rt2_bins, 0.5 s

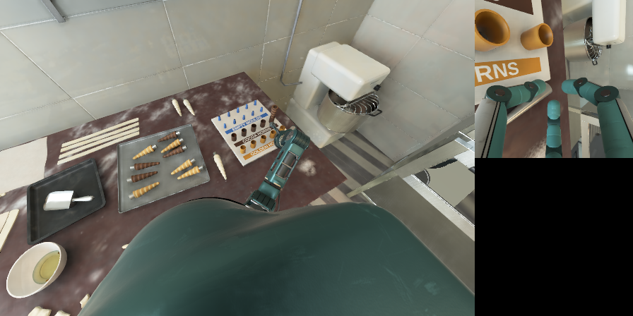R 388 -503 841, 29 -74 -61, -55 -65 53, 26, tips 0 -21 152, 18 11 152, -18 11 152. Base. Camera 89 -32 1472, 44 -24 -86, -48 -88 0

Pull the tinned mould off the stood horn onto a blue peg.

0 113 138 114 162 113 104 211 128 128 128 128 128 128 128 128 128 128 128 128
